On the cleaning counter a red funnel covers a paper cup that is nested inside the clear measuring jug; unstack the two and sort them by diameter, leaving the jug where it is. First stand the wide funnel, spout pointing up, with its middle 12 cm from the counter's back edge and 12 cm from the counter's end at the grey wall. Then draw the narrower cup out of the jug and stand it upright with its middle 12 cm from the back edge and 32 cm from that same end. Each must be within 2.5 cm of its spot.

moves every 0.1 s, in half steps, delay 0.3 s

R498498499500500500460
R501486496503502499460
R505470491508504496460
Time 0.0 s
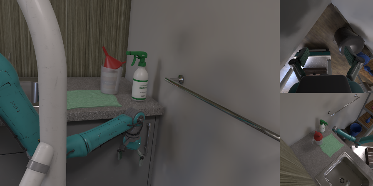C518 R504667491500600500592500462096

R511448487511506493460
R514428484515508493468
R515412482518512491500
R513402481520512490500
R514396486521512488500
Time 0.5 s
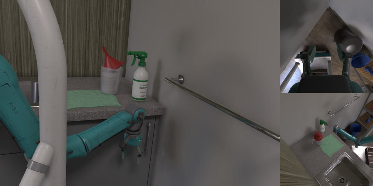C518 R507656489505600508591499458050

R514392490521514488500
R513392494521514488500
R509392499519514488500
R510392501519514488500
R509390505519514488500
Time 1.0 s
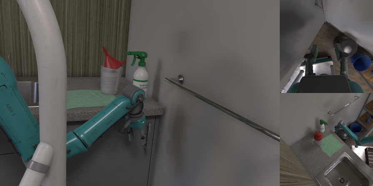C518 R511625485519594528584499445050

R506392508519512488500
R505392510519512488500
R504392514519514490500
R502392518519514490500
R502394520519514488500
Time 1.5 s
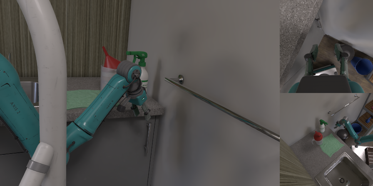C518 R513598487533586540577501436050

R500394523519514488500
R499394527517514489500
R499394527517514489500
R498396531517514489500
R496398535517516489500
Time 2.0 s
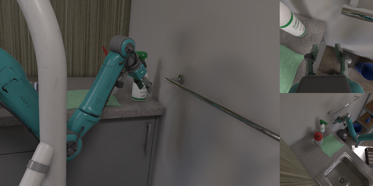C518 R513569494548574548567505426050

R492400540517516489500
R487402544516516491500
R481406548513518492500
R473414554511518493500
R458424559508518494500
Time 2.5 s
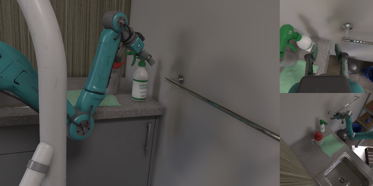C518 R512541505562561550556511418050

R446436564508520496500
R433454563506522496500
R425470563506522496500
R417484560503520497500
R412496556503520497500
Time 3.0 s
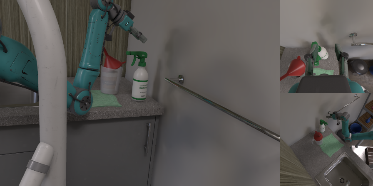C518 R499522522573554542540515410050

R411504554504520495500
R412512552502520494500
R413518550502520494500
R413522550502520494500
R416526551502520494500
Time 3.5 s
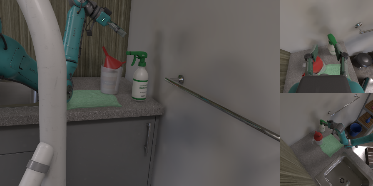C518 R475522538582550528522517404050

R418530552503520492500
R426534548505520493500
R438536544505522491500
R459532532505520491500
R480526521505518491500
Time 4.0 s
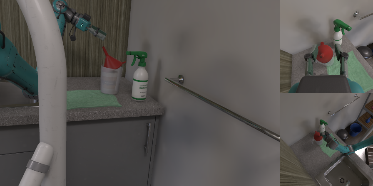C518 R451531554590543510501519402050

R497516509505514493500
R504510501503508497500
R505504498503504499500
hold
hold
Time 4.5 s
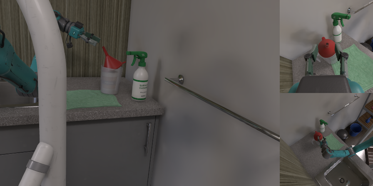C518 R447537559593537499490523403050

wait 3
R504494495
R505494493
hold
hold
R511512500
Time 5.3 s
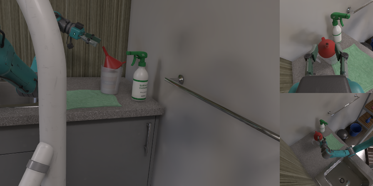C518 R448537559593537498489523403050

R522528504
R533536503
R537534502
R535528502
R532520501
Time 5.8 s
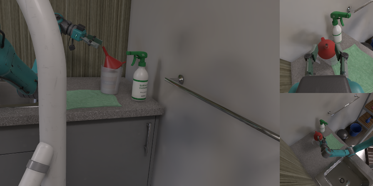C518 R452543559593537498489523403050

R526514499
R518508496
R510502497
hold
hold
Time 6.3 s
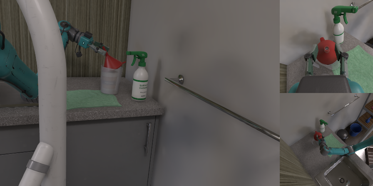C518 R460549560593537498489523403050

hold
hold
hold
R496496499
hold
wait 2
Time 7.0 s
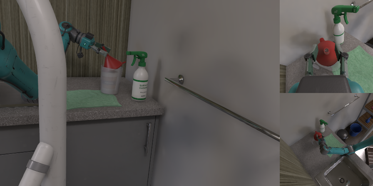C518 R460549560593537498489523403050

R501498498502500501463
hold
hold
hold
hold
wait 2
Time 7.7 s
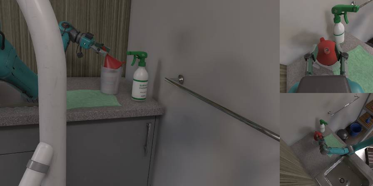C518 R460549560593537499489524404043

hold
R501490498500500500494
R501476498
R499462496
R499450496
R502440507498498499500
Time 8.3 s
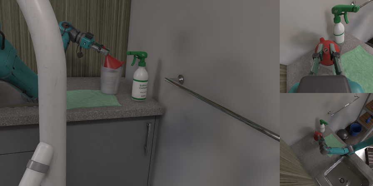C518 R460548560593537499489524403017

R503432527496492501500
R505444553494482504500
R507468577491474507500
R507486589488468509500
R507496587490466509500
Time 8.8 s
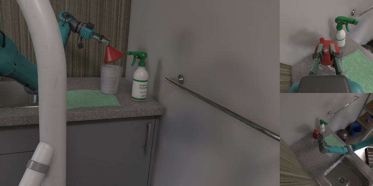C518 R460533565593538502493521403017

R508502581490466509500
R507506577488466511500
R504512573488466511500
R503518571490466509500
R504524567490466509500
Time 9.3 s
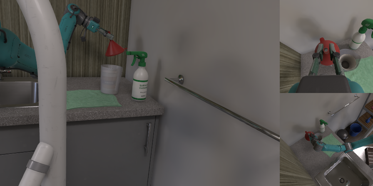C518 R462531589585547522520511403017

R505530563488466511500
R504538561488466511500
R504546556490466511500
R504558550490466511500
R504566544488466509500
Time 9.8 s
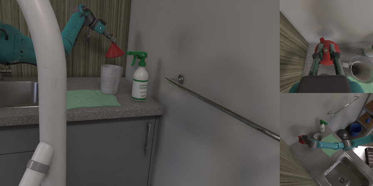C518 R464539610569559542550502414017

R501578539488466509500
R500588530490466511500
R499588521490472509500
R500580511494480506500
R501566504496488505500
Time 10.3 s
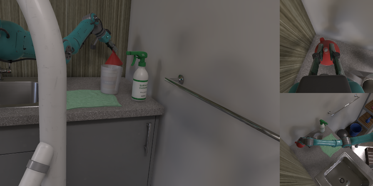C518 R464557622550569552572499431017

R500552500
R499536497
R499524497
R499510497
hold
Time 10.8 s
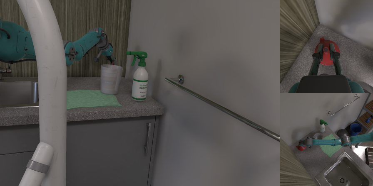C518 R464576624540574554581499441017

hold
hold
R499498497
R501504498
R501506498
R501508498
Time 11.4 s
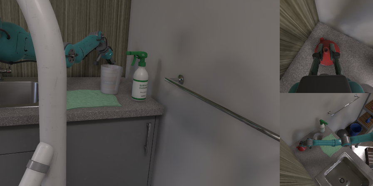C518 R464578624540574554581499441017

R499508497
R499506497
R499506497
R501508498
R501510498
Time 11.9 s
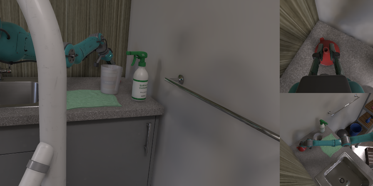C518 R464581625540574554581499441017

R499496496500500500500
hold
hold
hold
hold
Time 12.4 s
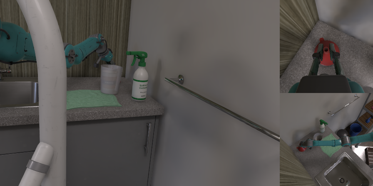C518 R464582625540573555581500441017

hold
R501496498500500500517
hold
R499496496
R499498496
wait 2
R498492495
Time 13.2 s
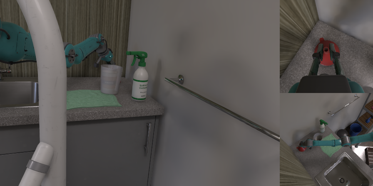C518 R464582625540573555581500441025

R495482490
R493472483
R491458471500498500500
R489444460500496500500
R490436444497492501500
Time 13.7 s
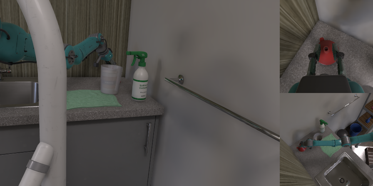C518 R464579624540573555581500441034

R492434432496488501500
R499438423494486500500
R504446417494486500500
R510454412494484500500
R511460408493480502500
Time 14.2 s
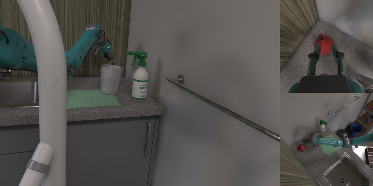C518 R461564610536574556585499448034

R516468406493480502500
R519476405491478501500
R520486405491476501500
R520498407491476501500
R519514422491478501500
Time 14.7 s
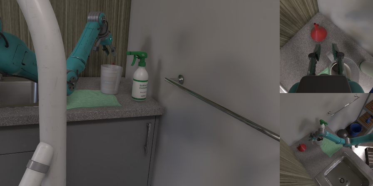C518 R464553585525578558593497464034

R514524441491480501500
R509530463493486502500
R504526482496492501500
R503514492
R501500498500498500500
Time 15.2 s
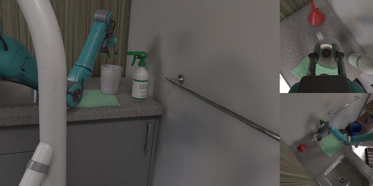C518 R468557564512582556599496485034

hold
R499498497
R499502497497500501500
R499518496495500502500
R501536496490500503500
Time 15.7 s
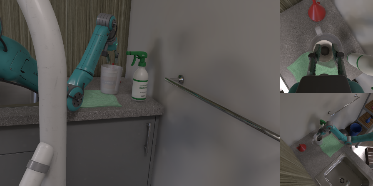C518 R469559564511582555599496487034

R501550496485500505500
R499554497483500507500
R497550497485500505500
R497538497488500504500
R499526496492500504500
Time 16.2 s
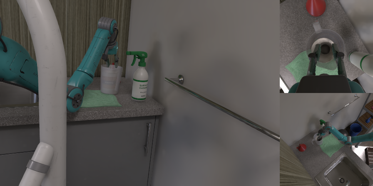C518 R469570563507588546599498487034

R499514497495500502500
R499506497
hold
hold
hold
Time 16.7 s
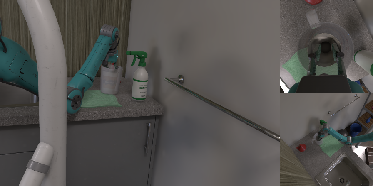C518 R468578563505592540599500487034

R501496498500500500522
hold
hold
hold
hold
hold
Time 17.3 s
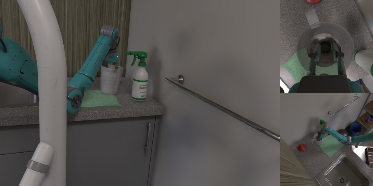C518 R469577563505592540599500487035

hold
hold
R498496499
R500484500504500499500
R501468503508500496500
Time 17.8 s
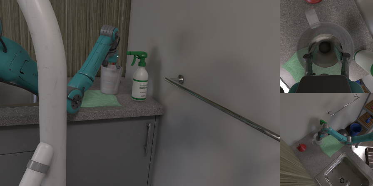C518 R469577563505592540599500487053

R501450504512500496500
R498436506517500495500
R497424497520500492500
R493414485520500490500
R490412475522500491500
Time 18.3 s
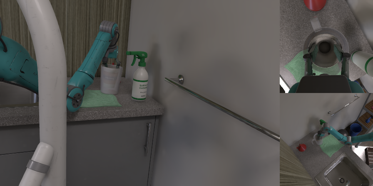C518 R469568564508588548599498487054

R489416471522500491500
R489428471520500492500
R487440476515500495500
R488454487512500496500
R486466497510500497500
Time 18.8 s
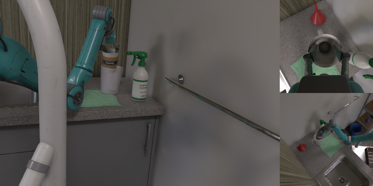C518 R466545558515575564599492486054

R492482499
hold
hold
hold
hold
